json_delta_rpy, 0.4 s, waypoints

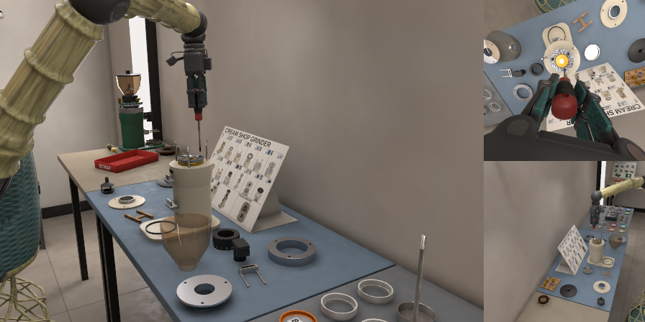R 676 -100 412, 3 -1 -100, 53 85 1, 30. Base. Camera 151 -1365 594, 46 85 -27, 88 -48 -1

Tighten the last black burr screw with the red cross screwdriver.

{"arm": {"position": {"x": -0.6, "y": -0.4, "z": 1.7}, "rotation": {"roll": 0.1, "pitch": 0.3, "yaw": 51.6}, "grip": 0.00}}
